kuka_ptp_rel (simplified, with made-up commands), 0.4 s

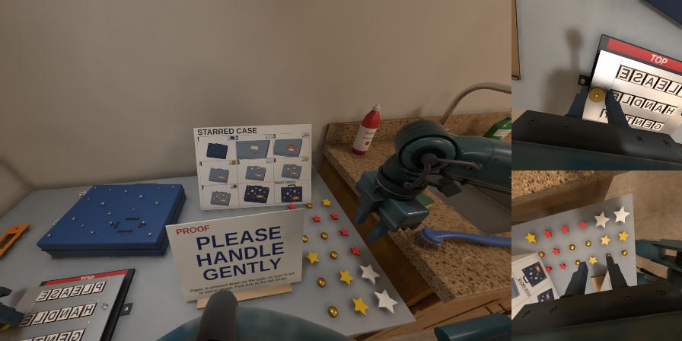R joints 92 80 -86 137 -85 94 -33, 302 -291 194, 0 0 -100, -100 1 0, 35. L joints 50 99 -76 110 87 -63 -165, 296 499 55, 1 0 -100, 5 -100 0, 33. Torso joints 400. Base. Camera 114 -14 540, 77 -12 -62, -16 -99 0

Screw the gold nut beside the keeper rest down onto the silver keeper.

L: PTP_REL {A1 -0.30, A2 0.02, A3 0.27, A4 -0.08, A5 0.22, A6 0.09, A7 12.02}
L: GRIP(41.4)
